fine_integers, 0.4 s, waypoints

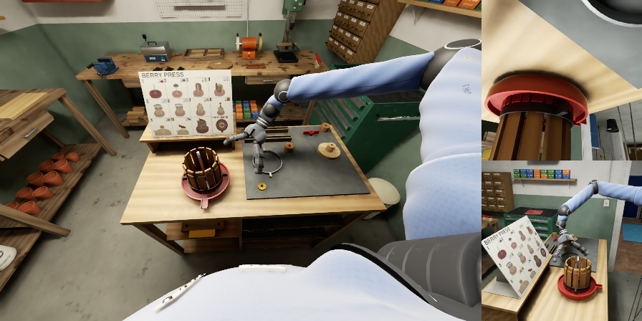R 627 -105 962, -36 61 -70, -86 -50 0, 152, tips 0 -119 157, 15 119 160, -15 119 160. Base. Head -10 50. Camera 133 -21 1543, 63 -11 -77, -18 -98 0
62747,-10511,96163,-22482,12895,9369,15230,0,-11866,15678,1517,11912,15964,-1517,11865,16025,0,0,0,-1817,8698

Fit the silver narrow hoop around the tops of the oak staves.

64227,-21398,96557,-27762,12752,2507,15230,0,-11839,15654,1517,11934,15943,-1517,11889,16008,-3,-8,-10,-1811,8697
